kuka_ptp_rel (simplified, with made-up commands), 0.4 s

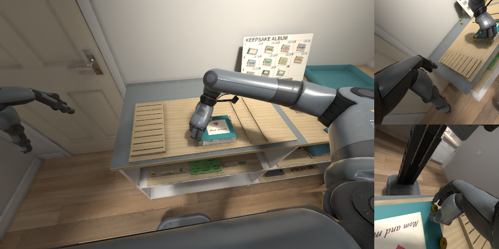R joints 62 60 -64 107 118 -81 -86, 452 -115 79, 0 2 -100, -76 65 1, 28, tips 16 24 124, 26 69 125, 6 69 124, -13 40 66. L joints 67 146 -64 136 -48 46 164, 373 294 307, 0 1 -100, -94 34 0, 96, tips 17 13 122, 29 -106 123, 6 -107 125, -18 -107 121. Torso joints 675. Base. Head -8 52. Camera 125 -11 573, 61 -9 -79, -14 -99 0

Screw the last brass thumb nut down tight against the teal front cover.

R: PTP_REL {A1 6.65, A2 -10.19, A3 -5.43, A4 -5.60, A5 -4.26, A6 -19.08, A7 -27.95}
R: GRIP(28.5)
L: PTP_REL {A1 -0.09, A2 -0.08, A3 0.15, A4 0.03, A5 -0.08, A6 -0.03, A7 0.18}
